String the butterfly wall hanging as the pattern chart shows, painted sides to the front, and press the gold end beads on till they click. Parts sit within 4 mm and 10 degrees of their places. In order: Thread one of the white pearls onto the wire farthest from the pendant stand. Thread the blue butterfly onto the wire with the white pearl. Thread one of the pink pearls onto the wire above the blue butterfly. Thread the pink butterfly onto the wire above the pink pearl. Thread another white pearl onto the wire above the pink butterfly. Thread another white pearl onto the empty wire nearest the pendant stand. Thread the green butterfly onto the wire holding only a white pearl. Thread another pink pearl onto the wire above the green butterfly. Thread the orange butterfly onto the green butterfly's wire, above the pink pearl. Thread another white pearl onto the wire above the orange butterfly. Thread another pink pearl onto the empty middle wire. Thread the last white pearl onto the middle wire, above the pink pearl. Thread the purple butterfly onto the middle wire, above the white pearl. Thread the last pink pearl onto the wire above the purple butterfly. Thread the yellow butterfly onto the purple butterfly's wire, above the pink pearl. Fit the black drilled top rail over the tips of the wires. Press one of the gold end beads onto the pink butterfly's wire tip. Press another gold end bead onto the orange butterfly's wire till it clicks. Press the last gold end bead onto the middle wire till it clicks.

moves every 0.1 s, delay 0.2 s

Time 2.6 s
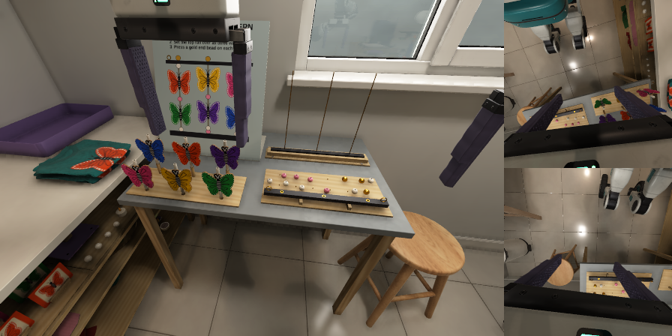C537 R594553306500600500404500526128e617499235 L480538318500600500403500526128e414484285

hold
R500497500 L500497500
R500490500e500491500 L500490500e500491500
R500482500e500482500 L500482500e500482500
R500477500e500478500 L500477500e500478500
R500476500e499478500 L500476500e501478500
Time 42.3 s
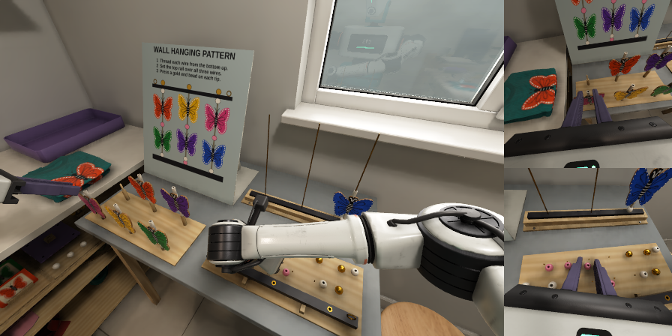C537 R517627328540579547577500436028e561554282 L381594350530571564591500458023e365555232

hold
hold
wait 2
R500496500
R500491500
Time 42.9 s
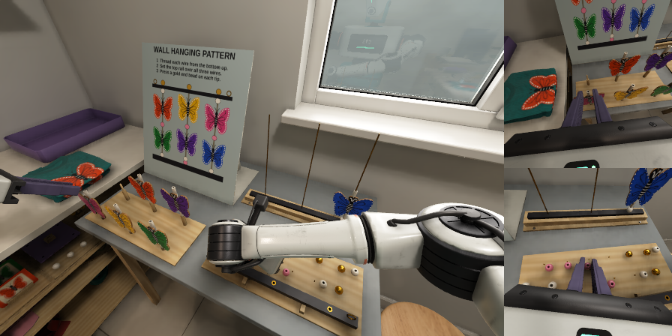C537 R517627328540579547577500436016e561554282 L381594350530571564591500458023e365555232

R502483501
R505475502
R509468504
R513462506
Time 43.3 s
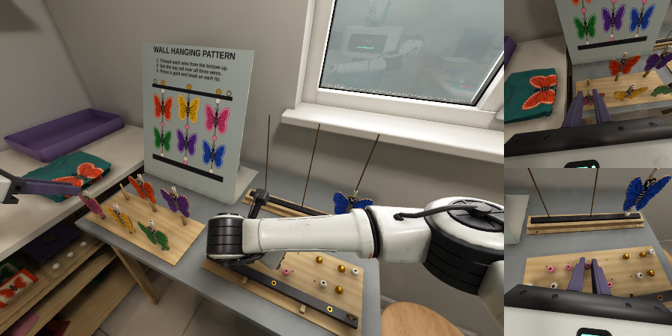C537 R518620329539579548577500436016e563550282 L381594350530571564591500458023e365555232

R519457508
R522455510
R523455510e519465496
R523455510e519458493
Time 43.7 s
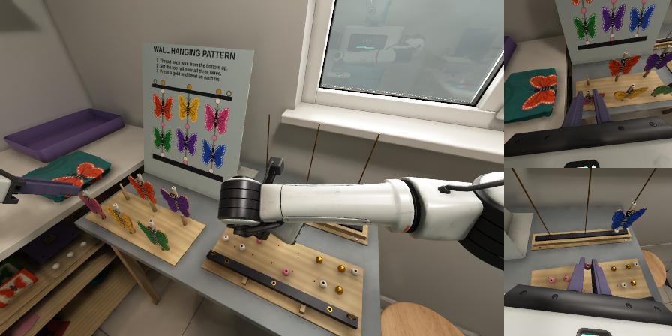C537 R526601332539579548577500436016e571539282 L381594350530571564591500458023e365555232

R523455510e519465491
R525456509
R526456509
R526456510
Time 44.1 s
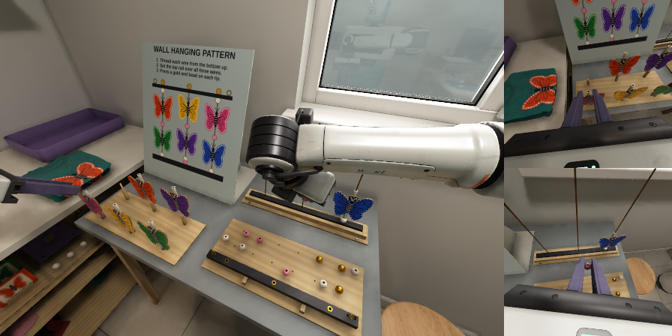C537 R536581337539579547577500436016e580524278 L381594350530571564591500458023e365555232

R527457510e515469485
R528458510e514469484
R529458510
R530462511
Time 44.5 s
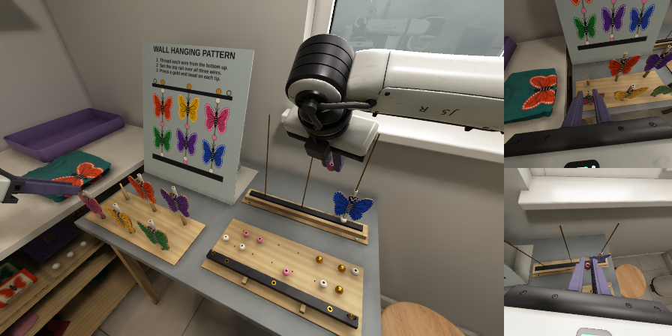C537 R548561341539579547577500436016e587512272 L381594350530571564591500458023e365555232

R532468511
R532475511
R528486510
R523496508
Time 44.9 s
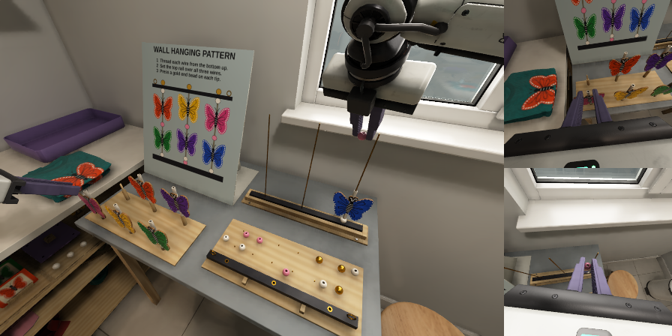C537 R562547346539579547577500436016e593507267 L381594350530571564591500458023e365555232

R515502506
R508504503
R503503501
hold
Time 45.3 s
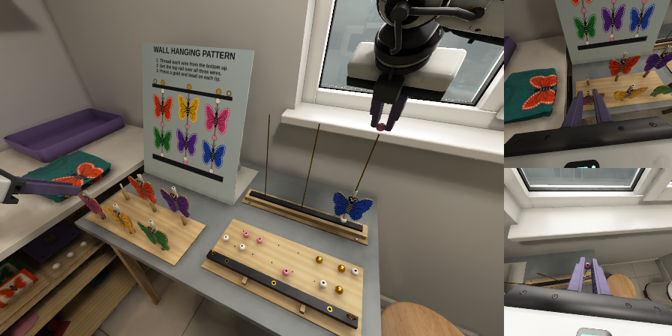C537 R569547348539579547577500436016e596508266 L381594350530571564591500458023e365555232

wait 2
R500501500
R500503500
R500504500
R500504500
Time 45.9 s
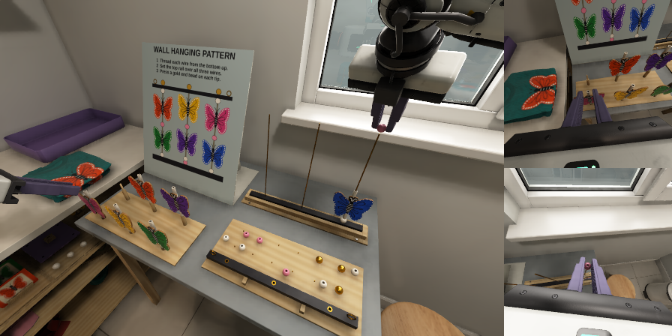C537 R570547348539579547577500436016e596509266 L381594350530571564591500458023e365555232

R500504500
R500504500
R500503500
R500502500
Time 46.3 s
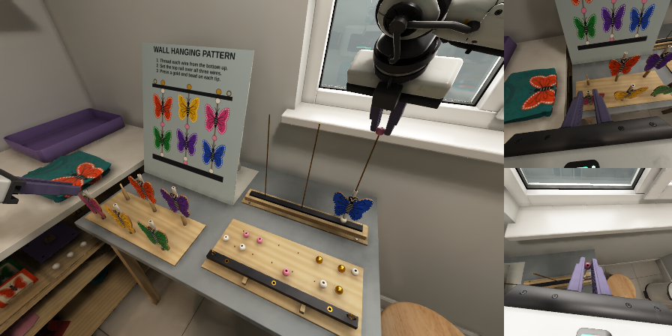C537 R570549348539579547577500436016e597510266 L381594350530571564591500458023e365555232

hold
hold
R500500500
hold
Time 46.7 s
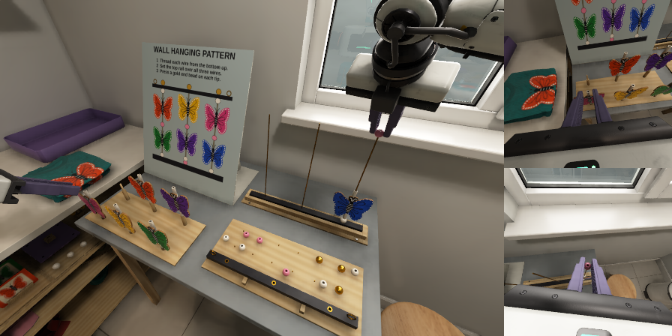C537 R570550348539579547577500436016e597510266 L381594350530571564591500458023e365555232

R500501500
R500507500 L501503503
R500515500 L502506505
R500527500 L504510509
R500537500 L505512511
R500543501 L504511510
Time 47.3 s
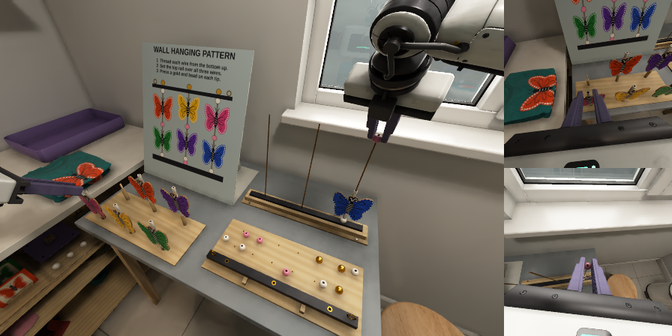C537 R570557348540579547577500436016e598513267 L382596352530571564591500458023e365554234

R500544501 L503509508
R500544500 L502506505
R500542500 L502503503500500500477
R500536499e501512502
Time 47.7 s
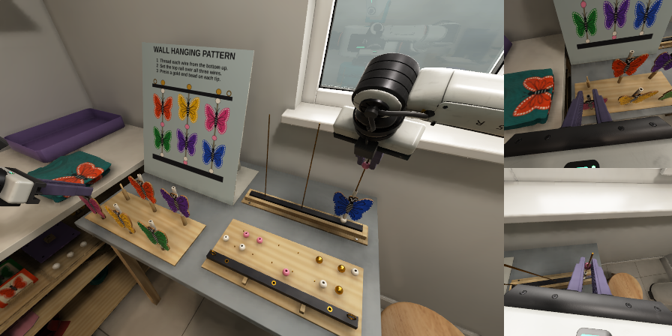C537 R570576349540579547577500436016e600522268 L383601356530571564591500458023e365552237

R500527499e501509501
R499516500
R500508500500500500512
R500502500
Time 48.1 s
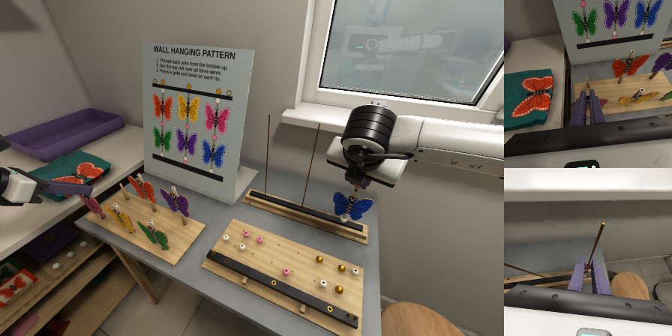C537 R570589348540579547577500436016e600527269 L384601356530571564591500458008e364552238

R500501500
hold
hold
hold
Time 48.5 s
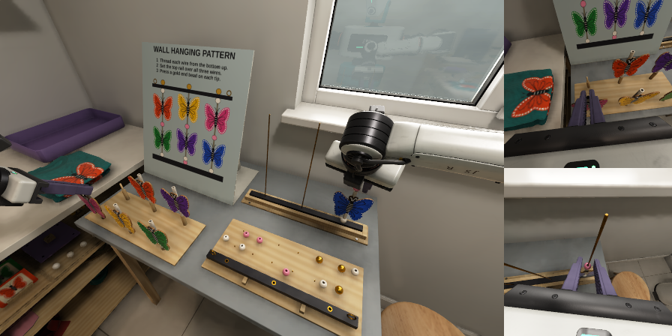C537 R570589349540578548577500436028e600528269 L384601356530571564591500458008e364552238

R498496497 L500497500
R495493494500499500500 L500492500
R492489491500498500500 L500485500
R491486488499495500500 L500479500e500500501
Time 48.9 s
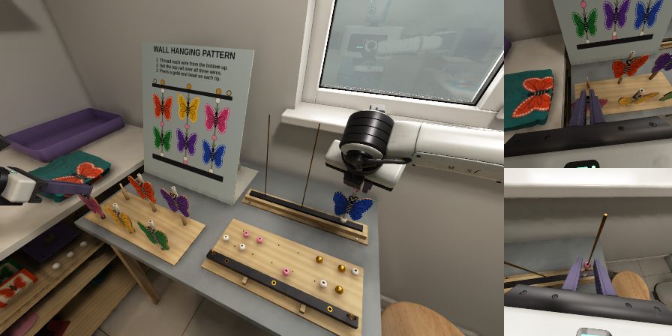C537 R568588347539579548577500437028e601527269 L384599356530571564591500458008e364552238

R490486486498488501500 L500475500e500500502
R491489486498482501500 L500474500e500499503
R495493491499488501500 L500483500e499494502
R498498497499496501500 Le498488500
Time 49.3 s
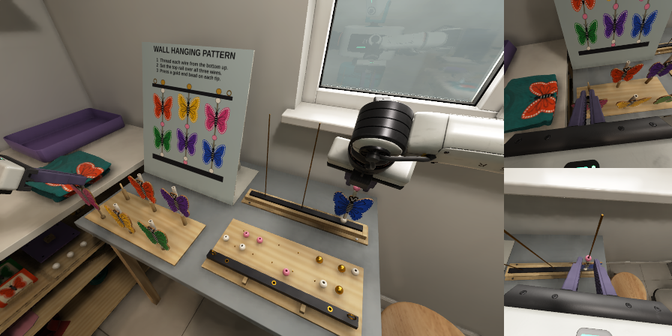C537 R564582341530580552587499451028e606524264 L383589356530571564591500458008e364552238

Le498487498
Le499489499
Le499489499
L500500500e499488499
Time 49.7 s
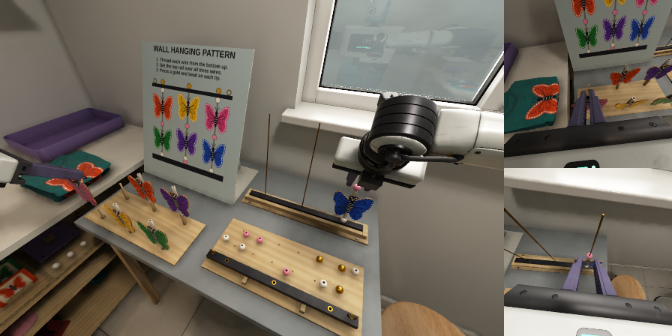C537 R564582341528580553589500454028e607523263 L383587356530571564591500458008e364547238

Le499489499
R499499497500492500503 L502492500
R498498489499478500500 L505480500
R500498483499468500500 L511469500
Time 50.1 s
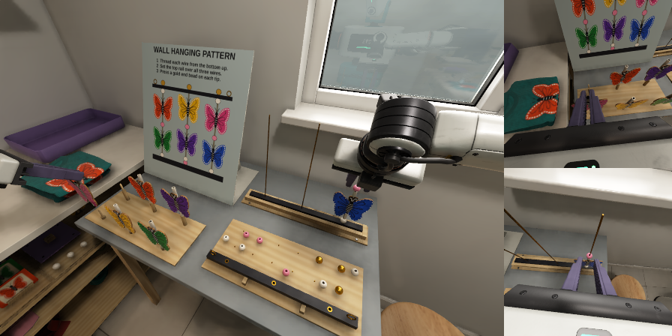C537 R564582340525580554591500458028e609524261 L384586356530571564591500458008e364542238

R501502479500465501500 L520467500
R502508476501465501503 L529469500
R503515474503465501500 L536470500
R503522472504466501500e524517448 L541472500
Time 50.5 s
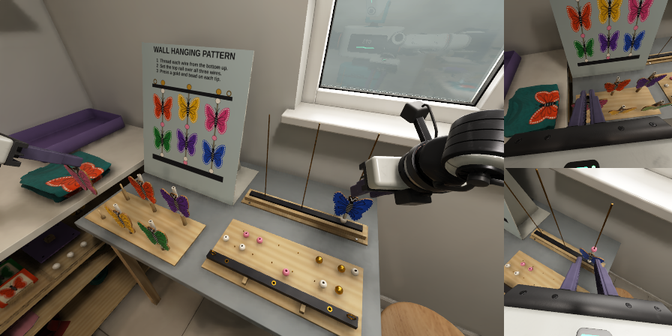C537 R564583331495580559600500508031e625529243 L392572356530571564591500458008e363541240

R504529471504468502500 L544474500
R504535473504471502500 L545476500
R504540475504474503500 L546478499
R503542478504479503500 L547479499
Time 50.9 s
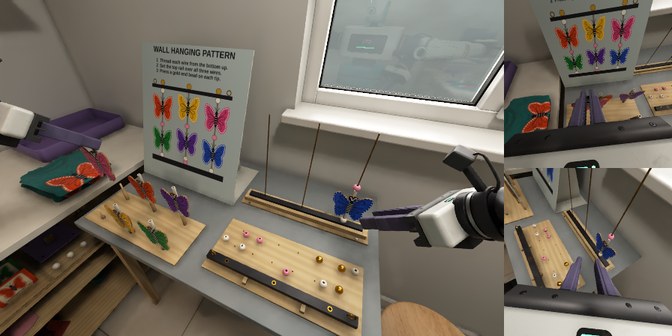C537 R565595319465576555584500554031e633537221 L411560356529571564591500458008e364539248

R502540481504483502500 L547480499
R502533485503487502500 L547481499
R502523490501491501500 L547481499
R500513494501495500500 L548482498
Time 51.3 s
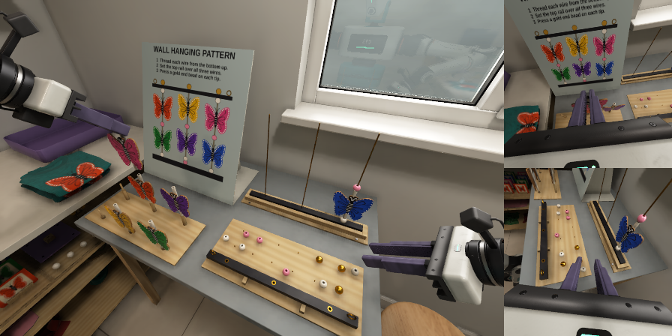C537 R567612310448571547567500574031e634544214 L432551355530571564591500458008e367536262

R499505498 L548483498
L548483499
L548484499
L548484498e531480535
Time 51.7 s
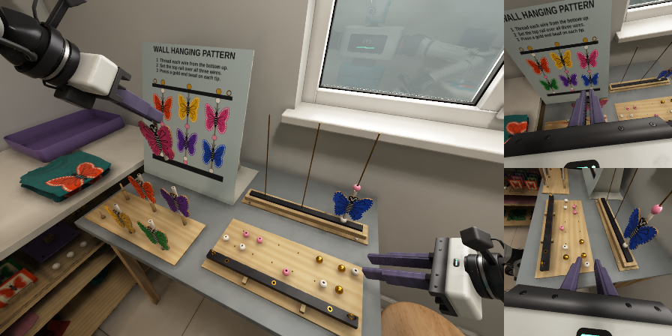C537 R567615309446571545564500577031e634545214 L454543355530571564591500458008e376532279

L549484498500500500500
L549485498
L549486498
L549486498
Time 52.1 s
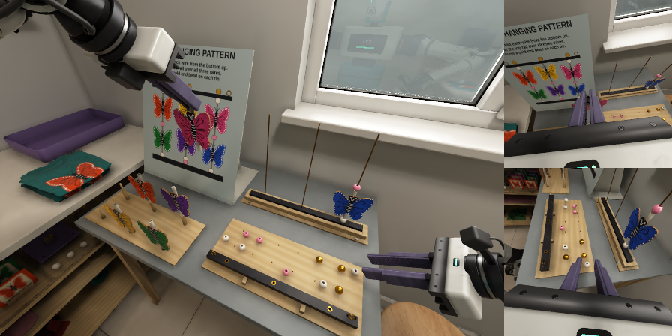C537 R567615309446571545564499577031e634545214 L476536354529571564591500458008e391523295

L549486497e541476518
L549486498e542475514
L549487498
L549489498
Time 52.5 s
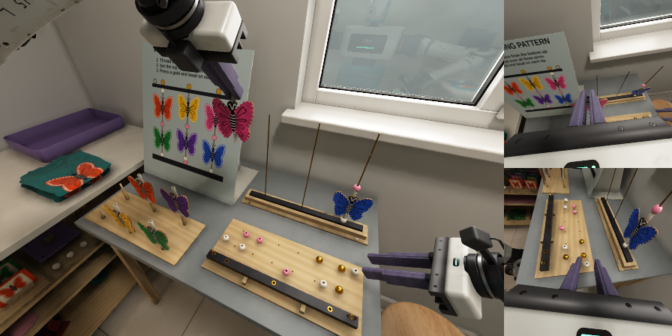C537 R567616309446571545564499577031e634545214 L498530353529572564591500458008e410514304

L549488497
L550488497
L550489497
L550491497
